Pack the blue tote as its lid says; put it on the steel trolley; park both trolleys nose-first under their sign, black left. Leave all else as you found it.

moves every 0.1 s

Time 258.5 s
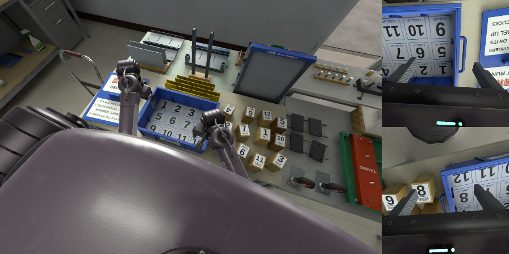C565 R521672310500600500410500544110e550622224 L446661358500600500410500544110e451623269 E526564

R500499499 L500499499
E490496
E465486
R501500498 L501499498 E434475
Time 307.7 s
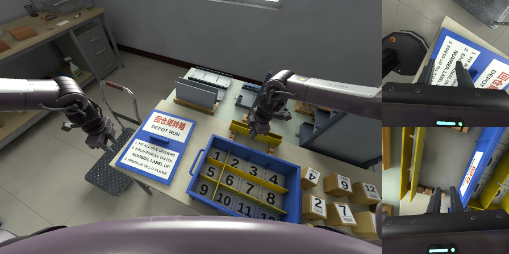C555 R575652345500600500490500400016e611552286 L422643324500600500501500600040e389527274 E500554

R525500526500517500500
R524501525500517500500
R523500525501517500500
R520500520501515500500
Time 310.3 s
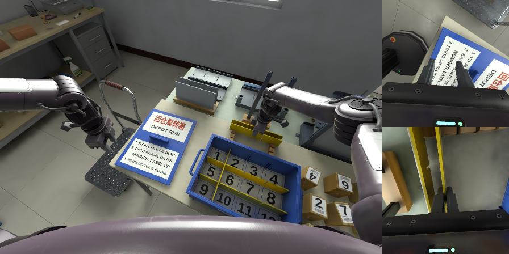C555 R589676359500600500456500410004e596567295 L422642324500600500501500600040e389527274 E500554

hold
hold
hold
R500488499
R500476499
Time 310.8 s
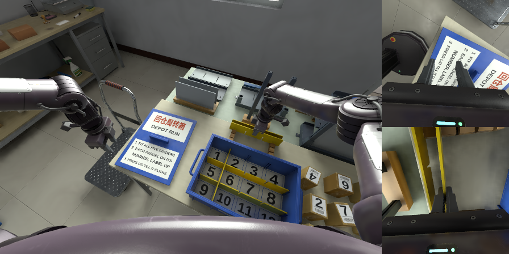C555 R589672359500600500457500410003e597566295 L422642324500600500501500600040e389527274 E500554

R501465498
R500457498500499500500
R499451497500494500500e509472497
R498452494500488500500
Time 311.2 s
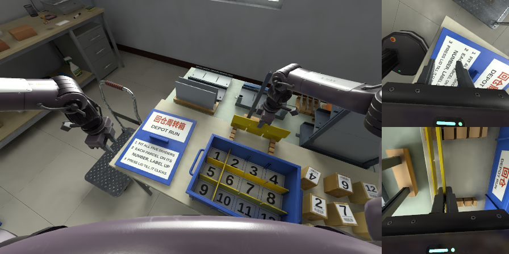C555 R588653359500600500462500407003e603555292 L422642324500600500501500600040e388527274 E500554

R494461486500485500500
R491472479500483500500
R491484479500482499500
R492493481500482499500
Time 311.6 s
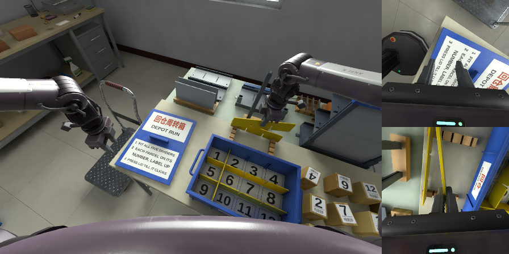C555 R585643351501600501488501401003e610547287 L422642324500600500501500600040e388527274 E500554

R491498478500482499500
R489500473500482499500
R487500470500482499500
R487500470500482499500
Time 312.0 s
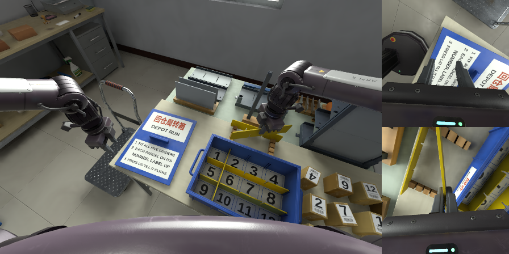C555 R580643340502600502516501401003e615546281 L422642324500600500501500600040e389527274 E500554

R487500470500482499500e506495492
R486500469500482499500
R486500470501482499500
R487501470501482499500
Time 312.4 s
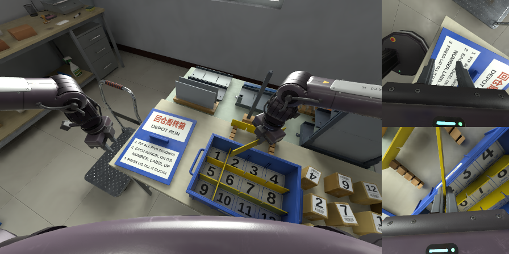C555 R574643327504600504543502410003e619544277 L422641324500600500501500600040e389526274 E500554

R487501470500482500500
R487500470500483499500
R486500470500483499500
R486500470500482499500
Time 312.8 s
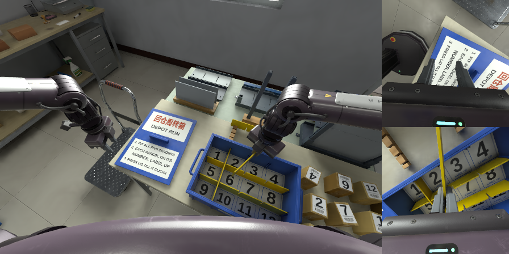C555 R567643314504600505566501425003e621545273 L422641324500600500501500600040e389526274 E500554

R487500470500482499500
R487501469500482499500e499498501
R487501469500482499500
R487500471501483500500
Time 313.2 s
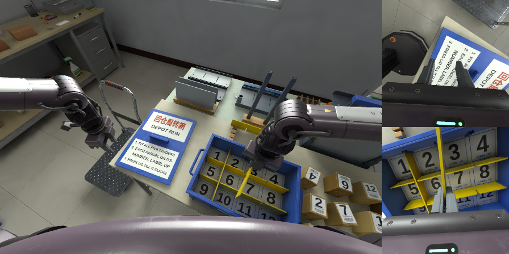C555 R561644301504600506584500446003e622545273 L422642324500600500501500600040e389527274 E500554

R489500476500486500500
R492500482500489499500
R496500490
hold
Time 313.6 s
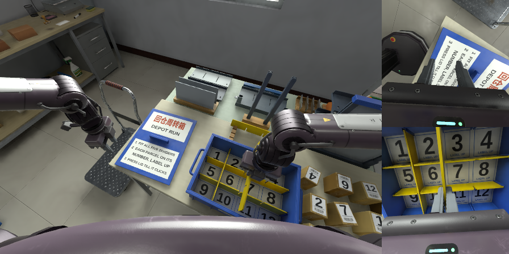C555 R558644295504600507590500457003e621546274 L422642324500600500501500600040e389527274 E500554

hold
hold
hold
R501509499
R500517499
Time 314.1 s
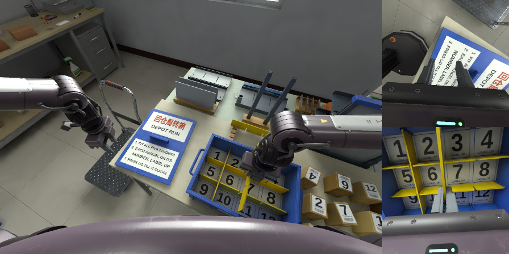C555 R559647295504600507590499457003e621546274 L422642324500600500501500600040e389527274 E500554

R499516497
R499511496500499501500
R499511497497499503500
R501512499493500504500
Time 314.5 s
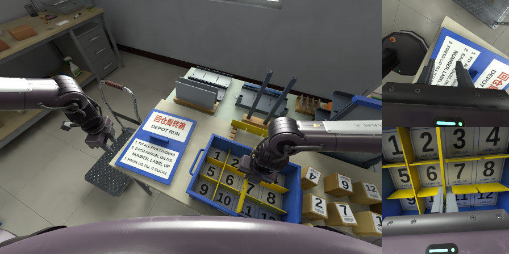C555 R558653294501600504591501458003e621549275 L422642324500600500501500600040e389527274 E500554

R501515500
R501516500
R501510500500500500500
hold
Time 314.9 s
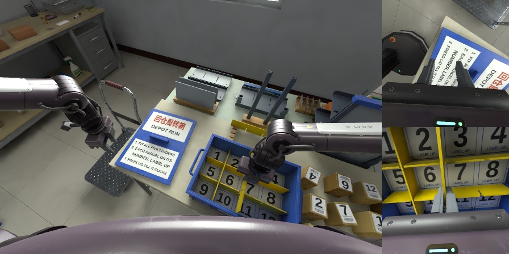C555 R559658295500600500591500458003e620552275 L422642324500600500501500600040e389527274 E500554

R500499499
hold
R500500499
R500503499
R500507499
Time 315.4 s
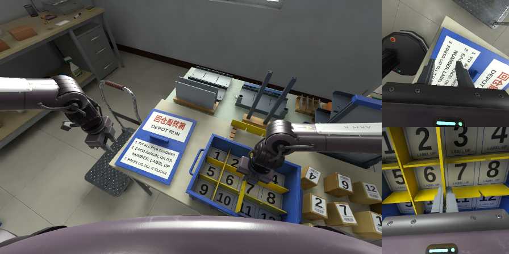C555 R558659295500600500591500458003e620552276 L422642324500600500501500600040e389527274 E500554

R500511499
R500515500
R500523499
R500530499e495520504
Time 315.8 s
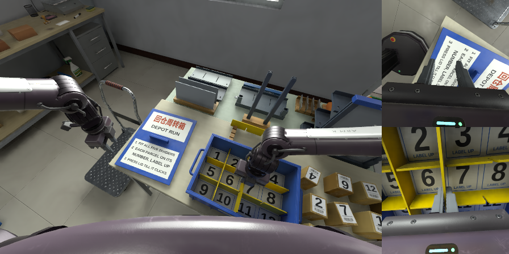C555 R558668295500600500591500458003e619556278 L422642324500600500501500600040e389527274 E500554

R500526499e496520502
R501518499e495513502
R500512499e496507503
R500508499e496505503
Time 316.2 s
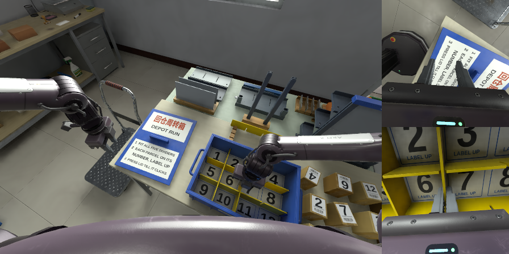C555 R558676295500600500591500457003e617562278 L422642324500600500501500600040e389527274 E500554

Re498502502
R501503499500500500500
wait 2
R501503499500500500513
hold
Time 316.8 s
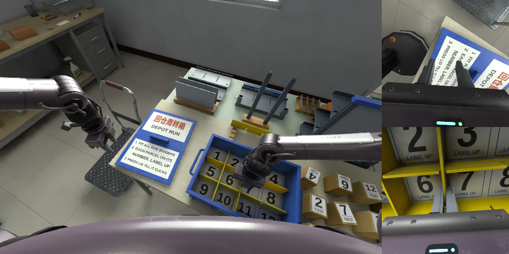C555 R558676295500600500591500457003e617562279 L422642324500600500501500600040e389527275 E500554

hold
hold
R500498499
R500486499
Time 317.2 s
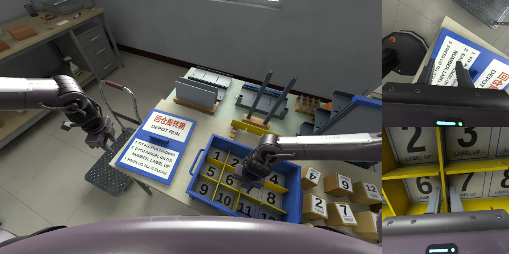C555 R558676295500600500591500457016e617562279 L422642324500600500501500600040e389526274 E500554

R500475498500501500500
R500466498500505500500
R500460500500510500500
R502461503500514500500
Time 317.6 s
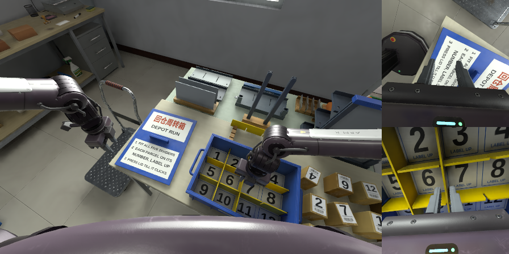C555 R558662295500600500587500450016e621557275 L422642324500600500501500600040e389527274 E500554

R504466507500517500500
R507474513500518500500
R509483519500518499500
R511492523499518500500
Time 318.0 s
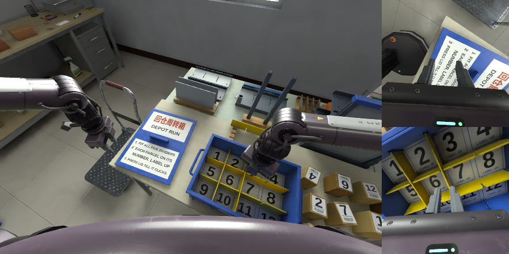C555 R561651301500600501571500429016e623553272 L422642324500600500501500600040e389527274 E500554

R512498526499518500500e497497505
R514500530500518500500e496497507
R515501533501518500500e495498508
R516501533501518500500
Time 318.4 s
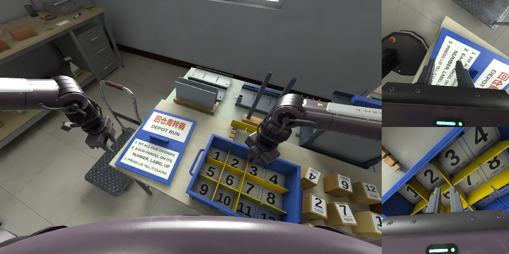C555 R567651314500600500548500412016e622552274 L422642324500600500501500600040e389527274 E500554

R517500534500518500500
R517501534500518500500
R516501534501518500500
R515501533500518499500
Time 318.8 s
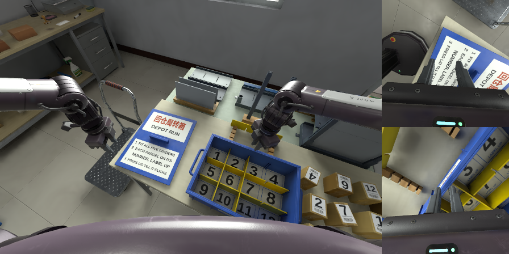C555 R575651329500600500522500402016e619553277 L422642324500600500501500600040e389527274 E500554

R516501533500518499500
R516500534501518500500
R516500534501518500500e484501517
R516501533501518500500e482502520
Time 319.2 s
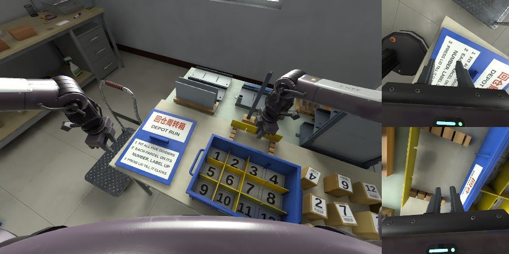C555 R582652345500600500494500400016e613553284 L422642324500600500501500600040e389527274 E500554

R516500534500517500500
R516500533500517500500
R515500532501517499500
R513501526501515499500
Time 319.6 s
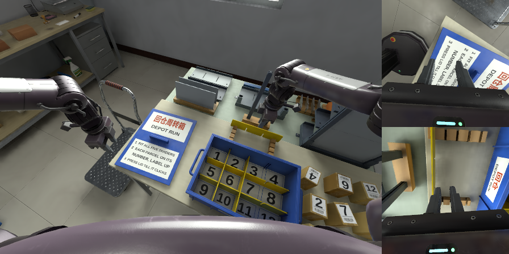C555 R589652360500600500467500405016e603556292 L422642324500600500501500600040e388526274 E500554

R509500519501511500500
R505499509
R502499501500501500500
hold
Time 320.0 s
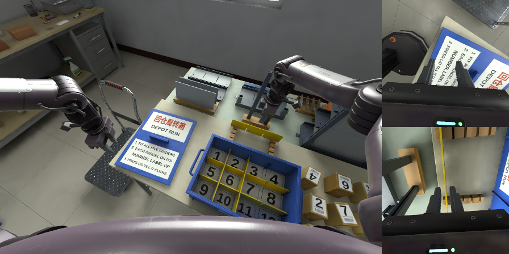C555 R591652366500600500458500409016e598557296 L422642323500600500501500600040e389526273 E500554

hold
hold
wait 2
R501500498
hold
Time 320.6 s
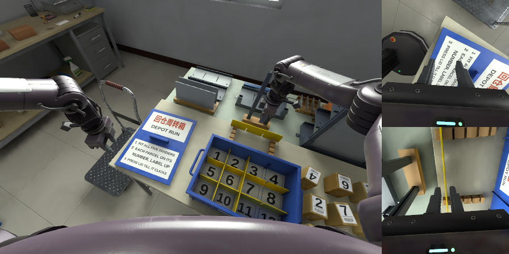C555 R592653366500600500458500409016e598557296 L422642324500600500501500600040e389526274 E500554

hold
hold
R500508498
R500518498500501500500
R500527499
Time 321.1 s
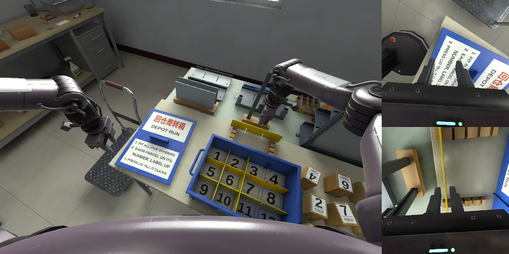C555 R592657366500600500458500409016e597560296 L422642324500600500501500600040e389527274 E500554

R499532500501501499500
R500531499
R500526498
R500521498
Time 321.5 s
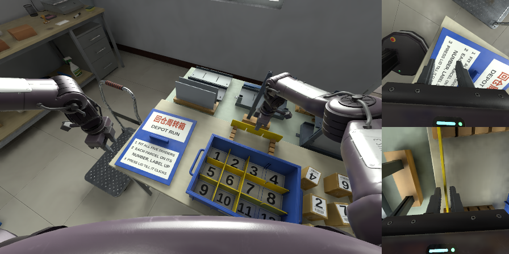C555 R592671366501600500457500410016e591568298 L422642324500600500501500600040e389526274 E500554

R500516498
R500509498
hold
hold
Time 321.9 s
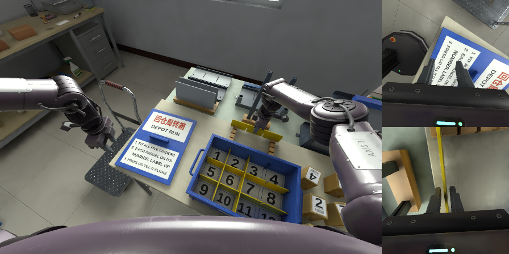C555 R592675366501600500457501410016e587572299 L422642324500600500501500600040e389526274 E500554

R500498497500500500484
hold
hold
hold
hold
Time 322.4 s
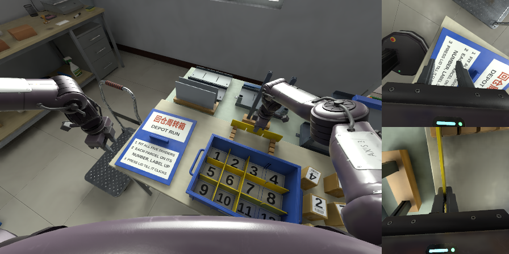C555 R592675366501600500457500410003e587572299 L422642324500600500501500600040e389526274 E500554

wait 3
R500498497
R500498496
hold
hold
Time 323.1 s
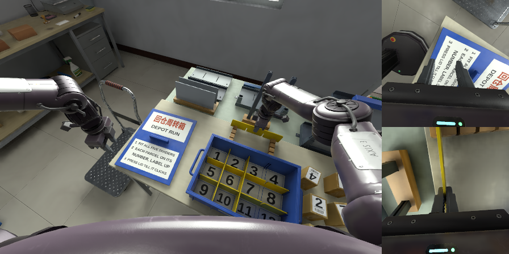C555 R592675366501600500457500410003e588571299 L422642324500600500501500600040e389526274 E500554

hold
R500488498
R500476498
R500465497
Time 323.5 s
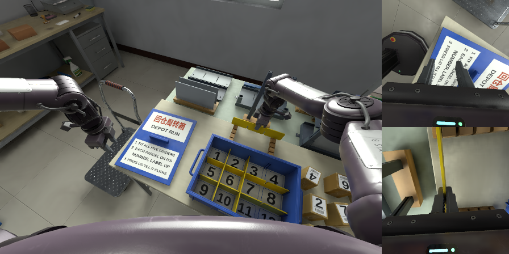C555 R592668366501600500457501410003e591568298 L422642323500600500501500600040e389526273 E500554

R500457496500499501500e516473496
R499451494500494501500
R498452490499488500500
R497461482499485500500
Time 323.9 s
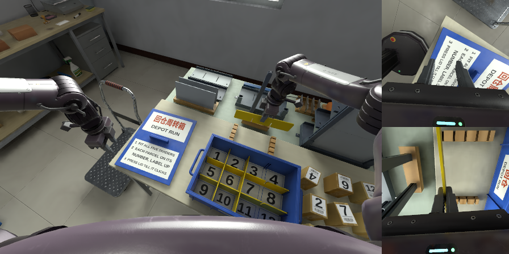C555 R591648363500600500469500405003e601555294 L422642324500600500501500600040e388527274 E500554

R497473475500485500500
R497484475500484499500
R497493478500482499500
R496498475500482499500
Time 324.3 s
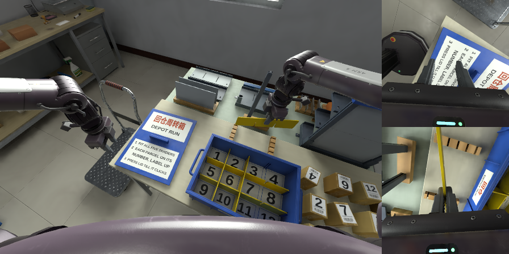C555 R590642353502600501494501400003e610550287 L422642324500600500501500600040e388527274 E500554

R495500469500482499500
R495500464501482499500
R495500462501482499500e517496479
R495500461500482499500
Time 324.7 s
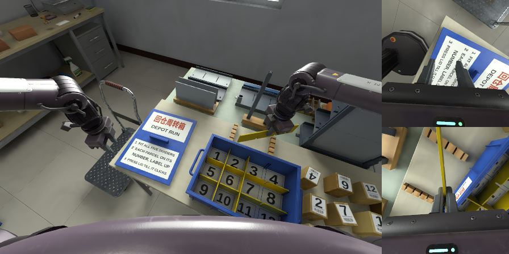C555 R587643337503600503522502402003e619549276 L422642324500600500501500600040e388527274 E500554

R495500462500482499500
R494501462500482499500
R494501462500482499500
R495500462500482499500
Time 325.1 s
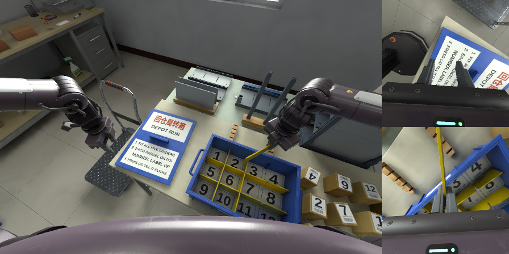C555 R585643321504600504548502412003e626549266 L422642324500600500501500600040e389527274 E500554

R495500462500482499500
R494500462500482499500
R494501462500482499500
R494501462500482499500
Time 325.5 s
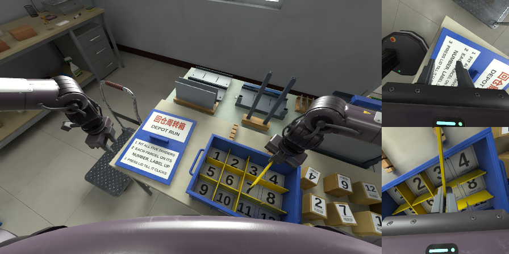C555 R582644305504600506571501429003e630551255 L422642324500600500501500600040e389527274 E500554

R494500462500482499500
R494500462500483499500
R495501463500483499500
R496501469500485499500
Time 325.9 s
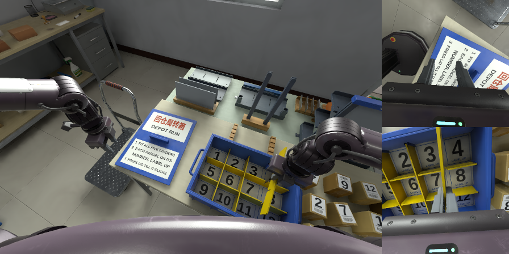C555 R580644289504600507587500451003e633553243 L422642324500600500501500600040e389527275 E500554

R496500477500490500500
R498500488500495500500
hold
hold
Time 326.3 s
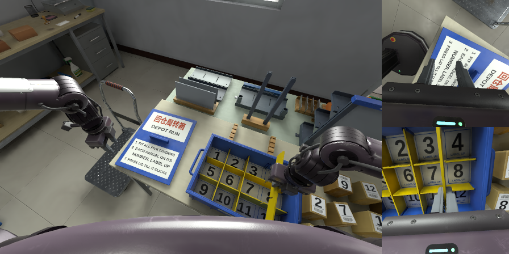C555 R579644285504600508590500457003e633554239 L422642324500600500501500600040e389527275 E500554

R500499499
hold
R500504499500500500500
R501513500
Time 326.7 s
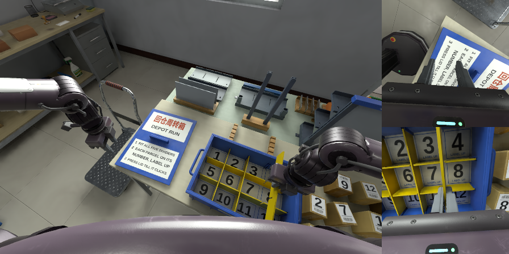C555 R579646285504600507590500457003e633554239 L422642324500600500501500600040e389527275 E500554

R501516499
R499513496
R498511496498500501500
R499511499494500503500
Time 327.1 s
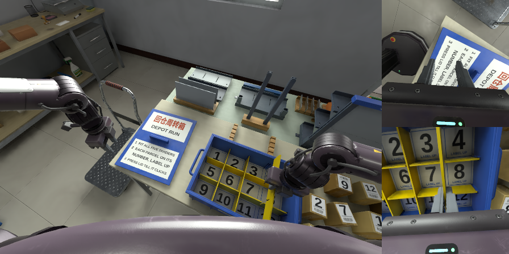C555 R579652284503600505590500457003e633554241 L422642324500600500501500600040e389527275 E500554

R500514499493499504500
R501517499
R501513499
R500505499
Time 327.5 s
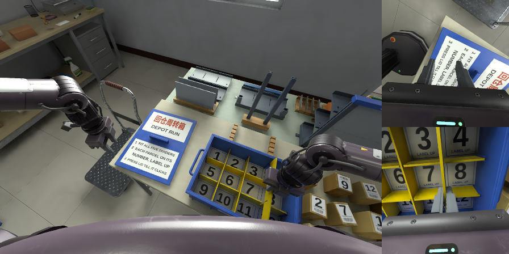C555 R579658284500600500591500458003e633555245 L422642324500600500501500600040e389527275 E500554

hold
hold
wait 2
R500500500
R500500501
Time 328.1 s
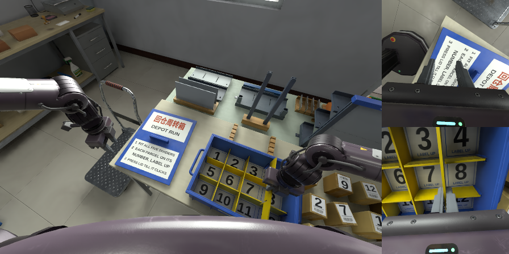C555 R579658285500600500591500458003e633555245 L422642324500600500501500600040e389527275 E500554

R499500501
hold
hold
hold
R501502498500501500500
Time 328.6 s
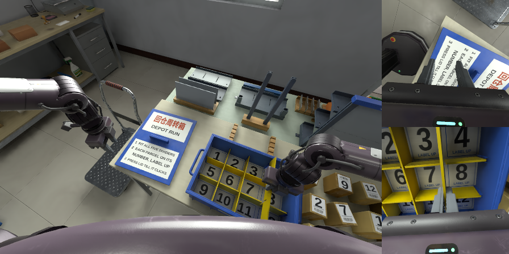C555 R579659285500600500591500457003e632555246 L422642324500600500501500600040e389527275 E500554

R502506498
R501511498
R500515499
R500523499
